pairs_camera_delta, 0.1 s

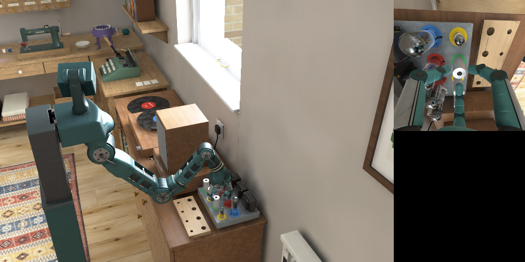R 89 290 1806, -7 82 56, -98 -16 10, 41, tips 0 -28 153, 25 14 153, -25 14 153. Base. Camera 1295, -2 -85 -52

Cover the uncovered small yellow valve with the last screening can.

position x=-8 y=-35 z=-5 rotation rx=+1.1 ry=+0.0 rz=-2.0 thumb thumb_x=+0 thumb_y=+0 thumb_z=+0 index index_x=+0 index_y=+0 index_z=+0 middle middle_x=+1 middle_y=+0 middle_z=+0 | base forward=+0 left=+0 turn_left=+0.0
